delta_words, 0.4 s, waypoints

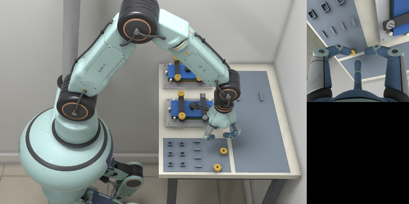R 214 1142 815, 0 100 1, 77 0 63, 35, tips 0 -26 132, 22 13 132, -22 13 133. Base. Camera 1209, 0 77 64, 100 1 0

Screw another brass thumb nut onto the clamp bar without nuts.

R right 21 down 38 near 33 tipnear 1 ccw 12 open 1t500499500i500500500m500500500 B500500500
